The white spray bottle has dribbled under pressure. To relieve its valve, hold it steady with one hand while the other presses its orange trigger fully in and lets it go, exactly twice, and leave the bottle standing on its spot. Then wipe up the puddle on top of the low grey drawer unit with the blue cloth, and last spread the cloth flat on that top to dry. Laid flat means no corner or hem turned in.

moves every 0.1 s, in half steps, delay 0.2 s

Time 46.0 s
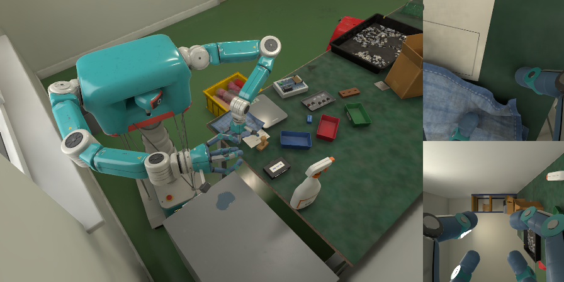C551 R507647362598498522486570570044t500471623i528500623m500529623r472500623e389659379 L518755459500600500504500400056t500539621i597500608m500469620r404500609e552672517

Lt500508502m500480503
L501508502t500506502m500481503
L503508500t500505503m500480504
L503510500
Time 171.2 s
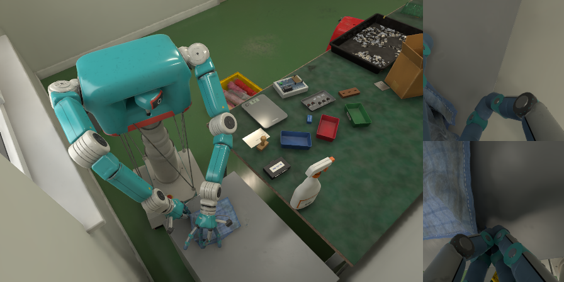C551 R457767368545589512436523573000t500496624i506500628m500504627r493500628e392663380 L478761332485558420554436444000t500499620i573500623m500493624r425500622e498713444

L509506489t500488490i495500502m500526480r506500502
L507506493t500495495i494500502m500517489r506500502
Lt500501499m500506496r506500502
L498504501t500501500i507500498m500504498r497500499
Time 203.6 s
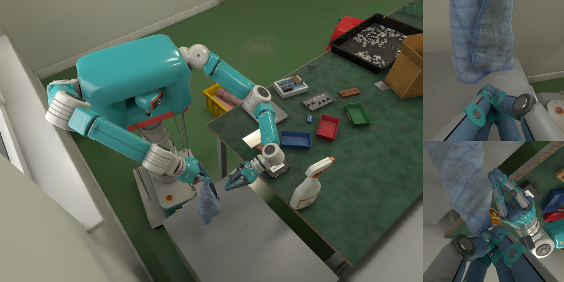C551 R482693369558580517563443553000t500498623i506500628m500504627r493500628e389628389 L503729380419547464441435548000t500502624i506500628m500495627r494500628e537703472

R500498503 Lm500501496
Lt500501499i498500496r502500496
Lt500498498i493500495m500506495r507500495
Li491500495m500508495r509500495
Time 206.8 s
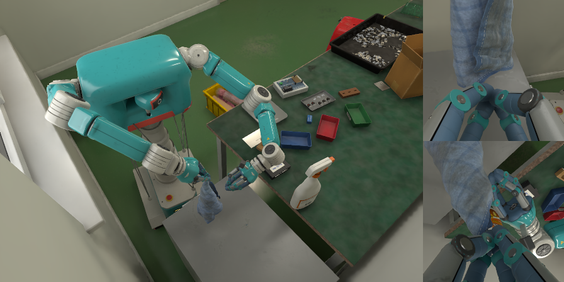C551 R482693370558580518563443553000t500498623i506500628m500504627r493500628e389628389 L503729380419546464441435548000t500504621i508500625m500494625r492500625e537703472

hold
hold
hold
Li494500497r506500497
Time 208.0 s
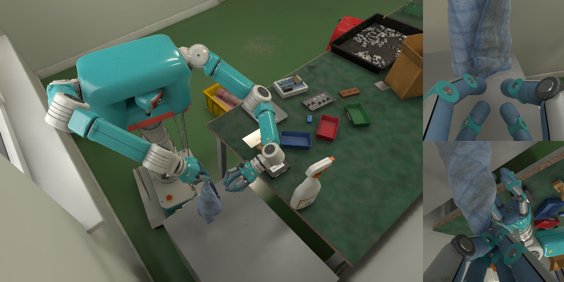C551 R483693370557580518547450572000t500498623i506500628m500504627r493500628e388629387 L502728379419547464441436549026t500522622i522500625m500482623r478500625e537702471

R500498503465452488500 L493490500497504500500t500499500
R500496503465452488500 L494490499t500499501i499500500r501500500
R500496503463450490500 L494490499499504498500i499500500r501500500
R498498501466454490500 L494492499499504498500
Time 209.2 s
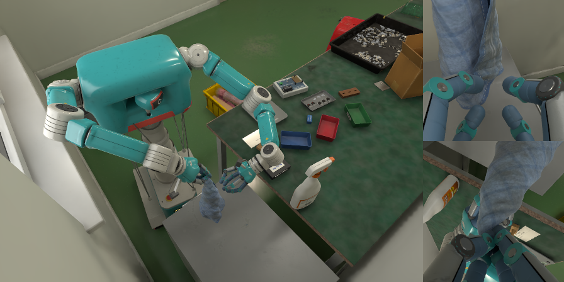C551 R482693370558580517476497597000t500498623i506500628m500504627r493500628e385634383 L500725379418547468443438554028t500521623i521500623m500479623r479500623e537701468

hold
hold
R498498501
hold
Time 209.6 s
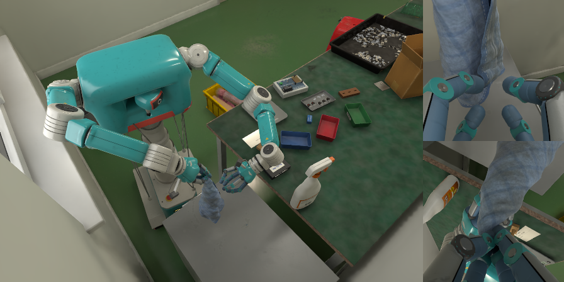C551 R483693370558580517476497597000t500498623i506500628m500504627r493500628e385634383 L500725379418547468443438554028t500521623i521500623m500479623r479500623e537701468

hold
hold
hold
hold
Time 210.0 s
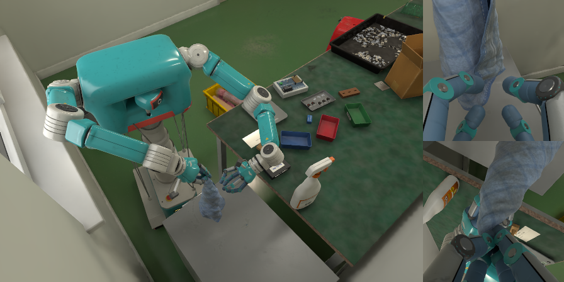C551 R482693370558580517476497597000t500498623i506500628m500504627r493500628e385634383 L500725379418547468443438554028t500521623i521500623m500479623r479500623e537701468

hold
hold
L498498501504500502500t500506500i506500500m500494500r494500500
L497500500508498504500t500507500i507500500m500493500r493500500
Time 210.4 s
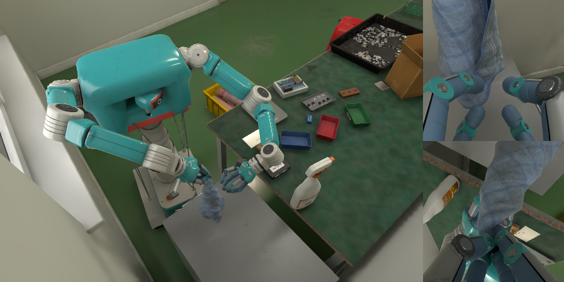C551 R482693370558580517476497597000t500498623i506500628m500504627r493500628e385634383 L500725379418547468443438554028t500521623i521500623m500479623r479500623e537701468

L494502499515496507500
L494506499520496508500
L493508497524496510500
L492508496528496512500
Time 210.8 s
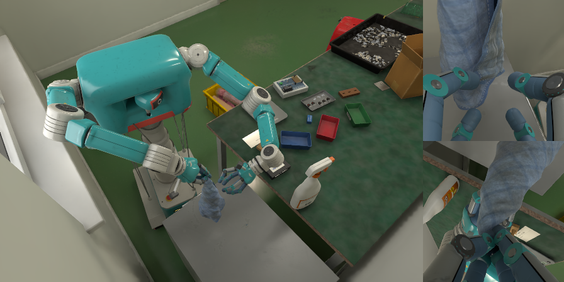C551 R482693370558580517476497597000t500498623i506500628m500504627r493500628e385634383 L499726378416547471445430545041t500527623i527500623m500473623r473500623e536700466

L492508496531494512500
L492508499533494511500
L493506497531494512500
L493508497530494511500
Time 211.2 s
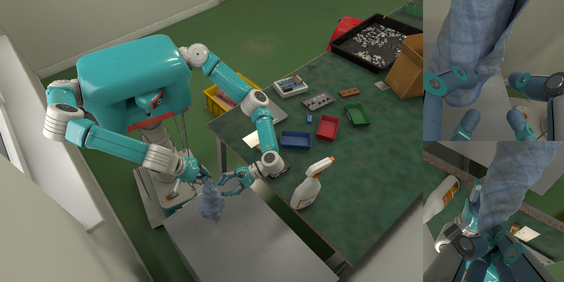C551 R482693370558580517476497597000t500498623i506500628m500504627r493500628e385634383 L498729378413544479452415522042t500528623i528500623m500472623r472500623e532700461

L493508497527496510500
L493506497523496508500
L496504498516496506500
L497500500511498505500
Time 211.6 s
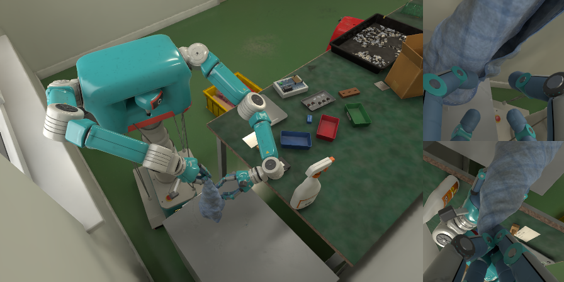C551 R482693370558580517476497597000t500498623i506500628m500504627r493500628e385634383 L496731377410542484457410505042t500528623i528500623m500472623r472500623e529699456

hold
hold
L500498503
hold
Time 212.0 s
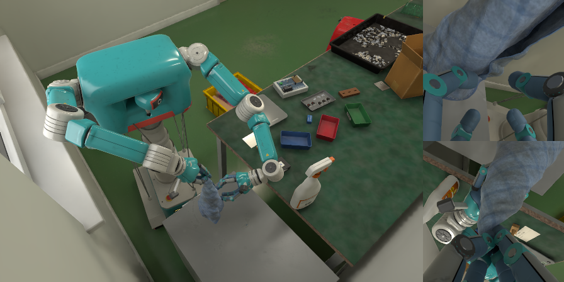C551 R482693370558580517476497597000t500498623i506500628m500504627r493500628e385634383 L496731376410540485459409500042t500528623i528500623m500472623r472500623e527699454

hold
hold
hold
hold
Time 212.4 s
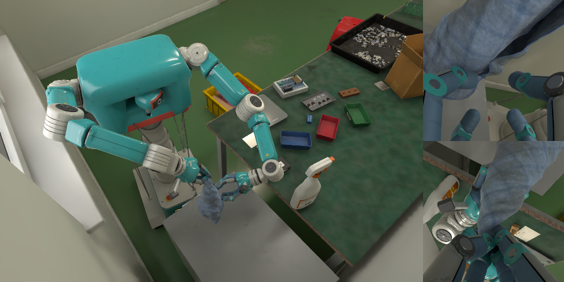C551 R482693370558580517476497597000t500498623i506500628m500504627r493500628e385634383 L496731377410541485459409500042t500528623i528500623m500472623r472500623e527699455

hold
hold
Lt500501500i501500500m500499500r499500500
L498496501t500506500i505500500m500494500r495500500
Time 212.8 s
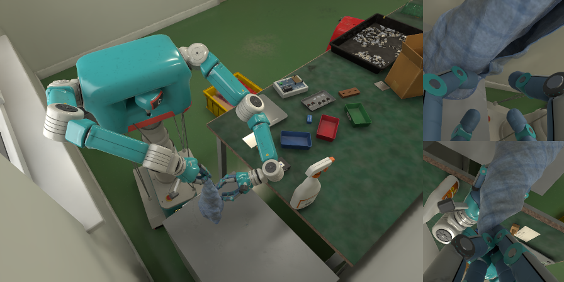C551 R482693370558580517476497597000t500498623i506500628m500504627r493500628e385634383 L496731377410541485459409500042t500528623i528500623m500472623r472500623e527699455

L497496500i505500500r495500500
L494496499t500504500m500496500
L492496499
L492494499r499500500
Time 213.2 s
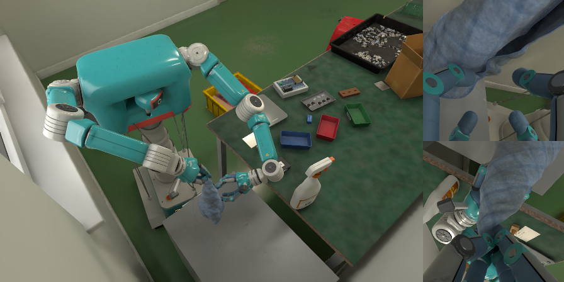C551 R482693370558580517476497597000t500498623i506500628m500504627r493500628e385634383 L496731376410541485459409500052t500533623i532500623m500467623r468500623e527699454

L490494497
L490494497
L492494499
hold
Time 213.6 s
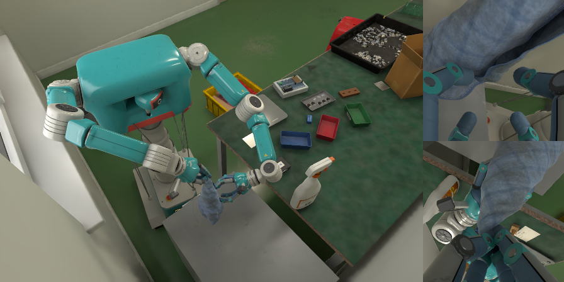C551 R482693370558580517476497597000t500498623i506500628m500504627r493500628e385634383 L494731375410541485459409500053t500533623i533500623m500467623r467500623e527699454

L496496501
hold
hold
hold
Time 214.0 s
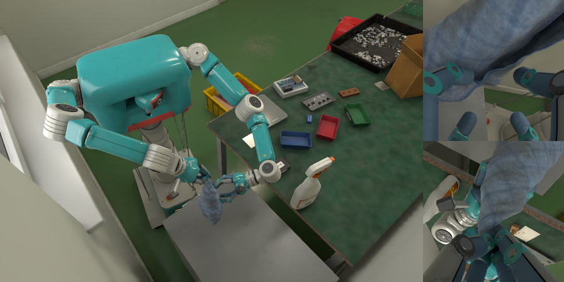C551 R482693370558580517476497597000t500498623i506500628m500504627r493500628e385634383 L493731375410541485459409500053t500533623i533500623m500467623r467500623e527699454

hold
hold
hold
hold
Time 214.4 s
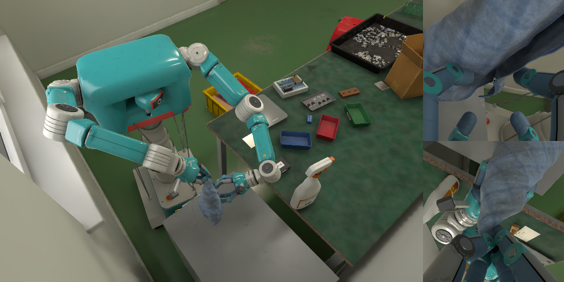C551 R482693370558580517476497597000t500498623i506500628m500504627r493500628e385634383 L493731375410541485459409500053t500533623i533500623m500467623r467500623e527699454

hold
hold
hold
hold
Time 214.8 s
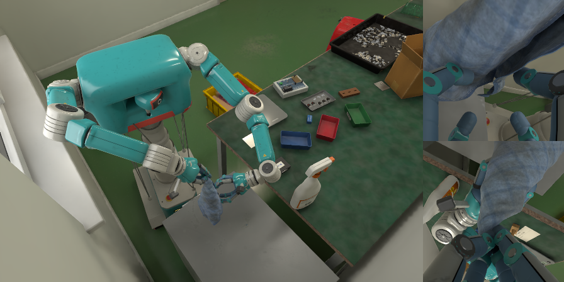C551 R482693370558580517476497597000t500498623i506500628m500504627r493500628e385634383 L493731375410541485459409500053t500533623i533500623m500467623r467500623e527699454

hold
L498498504
L496498505
L494498509
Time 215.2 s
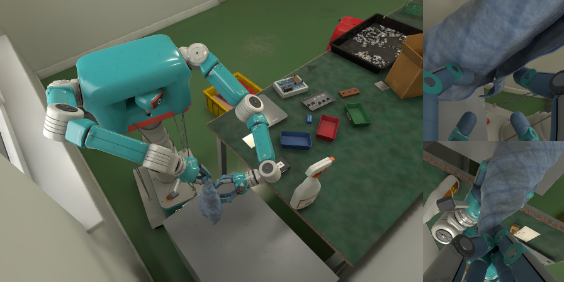C551 R482693370558580517476497597000t500498623i506500628m500504627r493500628e385634383 L493731375410541485459409500053t500533623i533500623m500467623r467500623e527699454

L490498514t500497500i498500500m500502500r502500500
L492498513t500491498i486500496m500513497r514500496
L491498509t500483494i475500490m500525491r525500490
L490498507t500499501i498500501m500501501r502500501
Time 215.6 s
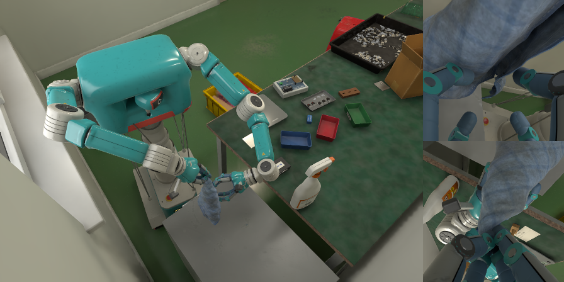C551 R482693370558580517476497597000t500498623i506500628m500504627r493500628e385634383 L491731378410541485459409500046t500530623i529500623m500470623r471500623e529701457

L492498506t500498500i498500500m500503500r503500500
L495496506t500492498i491500497m500509497r509500497
L496496505t500500501i500500501m500501501r500500501
Lt500504502i507500503m500493503r492500503
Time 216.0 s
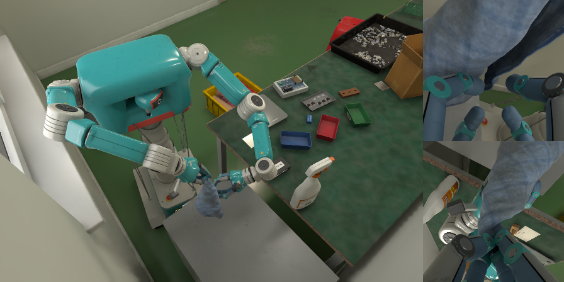C551 R482693370558580517476497597000t500498623i506500628m500504627r493500628e385634383 L490731379410541485459409500021t500519620i515500619m500485619r485500619e529701458

Lt500507503
Lt500500501i501500501m500499501r499500501
Lt500494498i491500497m500510497r509500497
Lt500497499i497500499m500504499r503500499
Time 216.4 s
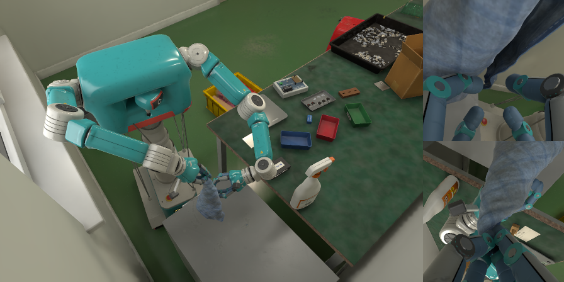C551 R482693370558580517476497597000t500498623i506500628m500504627r493500628e385634383 L490731379410541485459409500032t500523623i522500622m500478623r478500622e529701459

Lt500491497i489500496m500512495r511500496
L500496503t500501501i502500502m500498501r498500502
Lt500494498i491500497m500510496r509500497
Lt500503502i506500503m500494503r495500503
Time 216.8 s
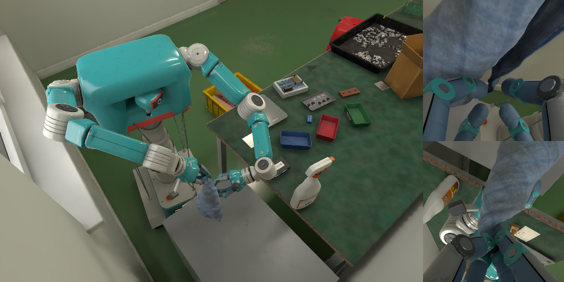C551 R482693370558580517476497597000t500498623i506500628m500504627r493500628e385634383 L490731379410541485459409500017t500517621i514500620m500487620r485500620e530701459

L501498502t500496499i495500498m500505499r506500498
Lt500501502i504500503m500495503r496500503
L500496503t500497499i494500498m500505498r505500498
L500494503t500490495i485500492m500514492r515500492
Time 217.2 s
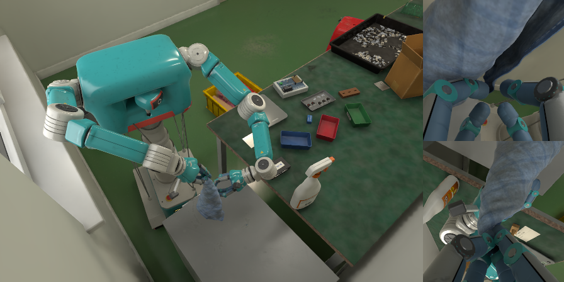C551 R482693370558580517476497597000t500498623i506500628m500504627r493500628e385634383 L490731379410541485459409500016t500516621i514500621m500487621r487500621e530701459

L502494503t500500501i501500501m500499501r500500501
Lt500493497i491500495m500509496r509500495
L501496504t500485491i480500486m500520486r519500486
Lt500481487i474500480m500526480r525500480
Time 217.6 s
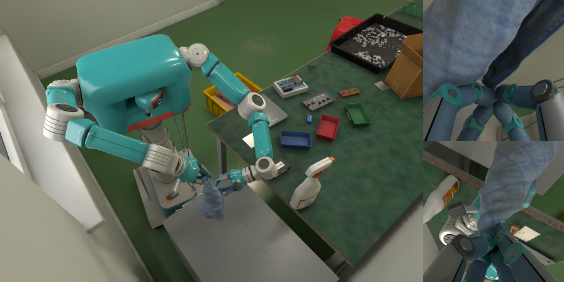C551 R482693370558580517476497597000t500498623i506500628m500504627r493500628e385634383 L490731379410541485459409500008t500512621i509500619m500491619r492500619e530701459

Lt500486491i480500485m500520485r519500486
L498498501t500489494i484500490m500517489r515500491
Lt500491495i487500492m500514491r512500493
Lt500493496i490500494m500512493r509500494
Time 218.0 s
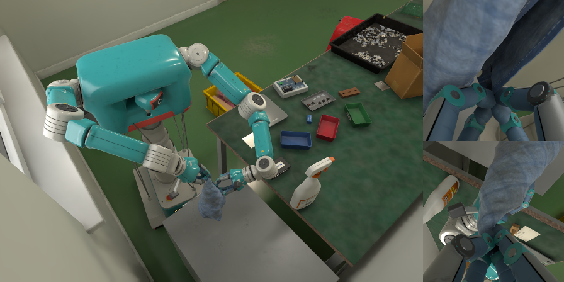C551 R482693370558580517476497597000t500498623i506500628m500504627r493500628e385634383 L491731380410541485459409500002t500509619i505500618m500493618r496500617e530701459

Lt500495497i492500496m500510495r506500497
Lt500497499i496500499m500506498r502500499
Lt500499500i499500500m500503499r499500501
Lt500500501i500500501m500502499r498500501
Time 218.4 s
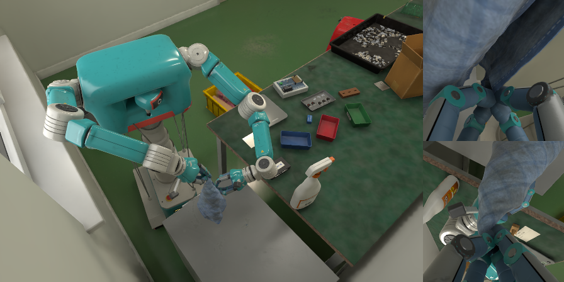C551 R482693370558580517476497597000t500498623i506500628m500504627r493500628e385634383 L491731379410541485459409500004t500510621i506500619m500492620r495500619e530701459

Li501500501m500501500r498500502
Lt500501500i502500501m500500501r497500502
Lt500501500i502500501
Li502500501r498500501
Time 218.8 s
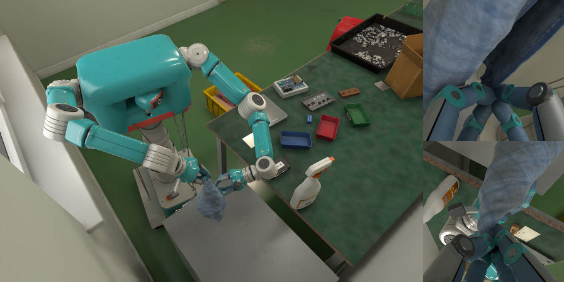C551 R482693370558580517476497597000t500498623i506500628m500504627r493500628e385634383 L491731379410541485459409500007t500511622i508500621m500490622r493500621e530701459

Lt500501501i502500501m500499500r498500501
Lt500503501i506500502m500495501r494500502
Lt500503501
hold
